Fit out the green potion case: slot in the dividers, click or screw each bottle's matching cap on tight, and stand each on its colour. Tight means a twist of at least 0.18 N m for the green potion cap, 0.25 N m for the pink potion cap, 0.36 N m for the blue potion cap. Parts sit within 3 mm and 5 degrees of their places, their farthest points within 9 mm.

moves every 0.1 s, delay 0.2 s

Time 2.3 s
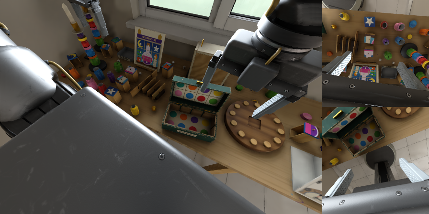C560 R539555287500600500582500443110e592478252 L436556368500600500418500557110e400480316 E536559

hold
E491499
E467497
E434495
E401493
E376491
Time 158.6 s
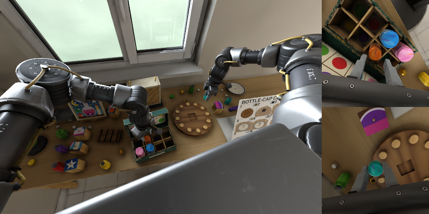C556 R579651378499600500487500401034e613551338 L480652308502600498436500423041e426553305 E480554

R562492514500523500500
R562494514500523500500
R556497513500521499500e498501501
R547500511500518499500
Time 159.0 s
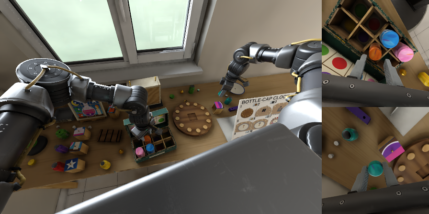C556 R604647384500600500456500410034e620551332 L480652308502600498436500423041e426553305 E480554

R535502509501513499500
R523502506501508499500
R512501503
R504500500500501500500
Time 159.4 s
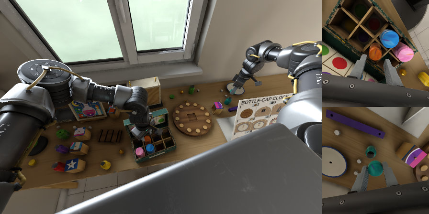C556 R625648390500600500433500425034e618553333 L480653308502600498436500423041e426554305 E480554

hold
hold
hold
hold
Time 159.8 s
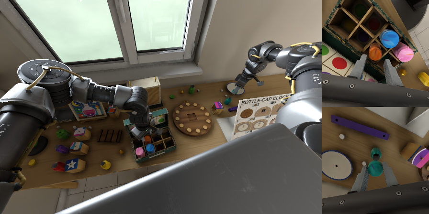C556 R627648390500600501432500427034e618554334 L480653308502600498436500423041e426554305 E480554

R499500500
hold
hold
R499499500
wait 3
R499509500503501504500
R499519500507501507500
R500527499510500510500
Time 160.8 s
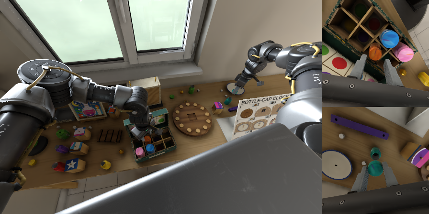C556 R627648390499600501432500427034e619554333 L480653308502600498436500423041e426554305 E480554

R502528498512500512500
R504523496510500510500
R505516495507500506500
R503510497503500503500
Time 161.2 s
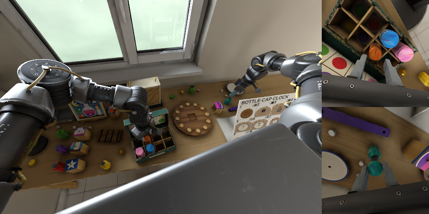C556 R626658390488599511432500427034e625559327 L480653308502600498436500423041e426554305 E480554

R500507498
R499504500
R499503500
R499502501500500499500
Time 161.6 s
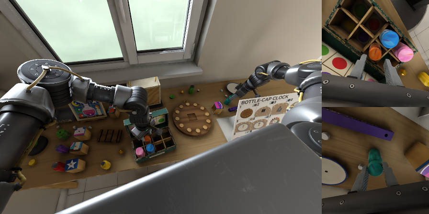C556 R628663389482597517432500427034e628562324 L480653308502600498436500423041e426554305 E480554

R498501502499500498500
R497501502496500496500
R497500502494500494500
R498501502492500492500
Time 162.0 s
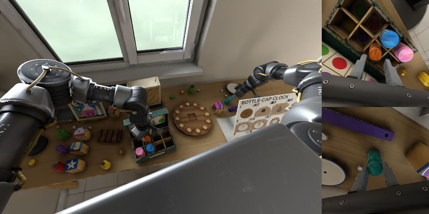C556 R627664389483597517432500427034e627563325 L480653308502600498436500423041e426554305 E480554

R499502501491500491500
R500502500491500491500
R500501499493500492500
R501501499496500495500
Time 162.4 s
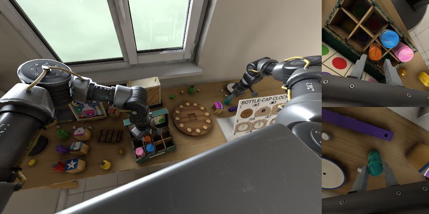C556 R627665390492599507432500427034e619563332 L480653308502600498436500423041e426554305 E480554

R501501498
R501503498
R501504499
R500504500
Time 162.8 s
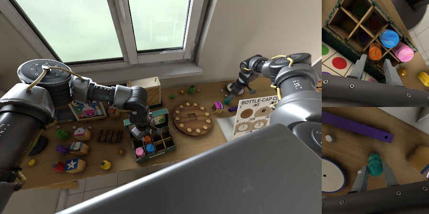C556 R627665389500600500432500427034e613565336 L480653308502600498436500423041e426554305 E480554

R500504500
hold
hold
hold
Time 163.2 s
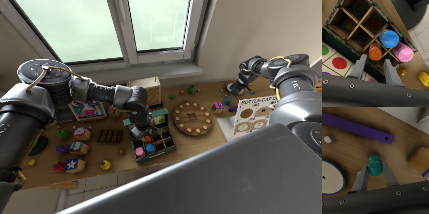C556 R627666389500600501432500427034e613566336 L480653308502600498436500423041e426554305 E480554

R500505500
R500509500
R500512500
R500514500
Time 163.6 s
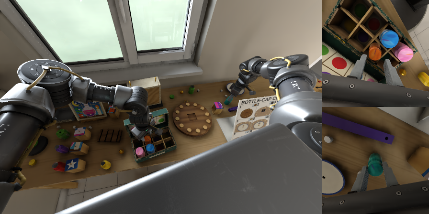C556 R627667390500600501431500427034e613566336 L480653308502600498436500423041e426554305 E480554

R499514500
hold
hold
hold
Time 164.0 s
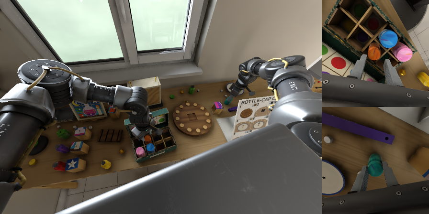C555 R628667391500600501431501427034e612567337 L480653309502600499436500423041e427554306 E480554

hold
R500507500
R500502500
R500494500
R499487500
R499483500
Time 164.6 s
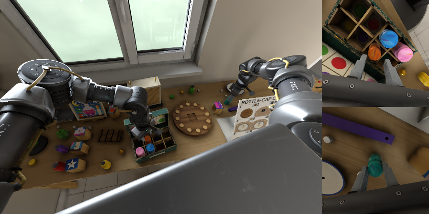C556 R627667390500600501431501427034e612566337 L480653308502600498436500423041e426554305 E480554

R499484499
hold
R500497500
hold
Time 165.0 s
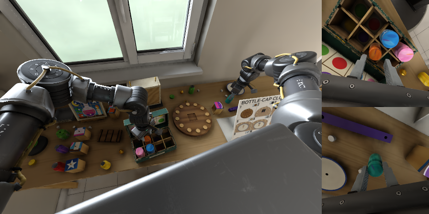C556 R627662390500600501432500427034e615562335 L480653308502600498436500423041e426554305 E480554

hold
hold
hold
hold
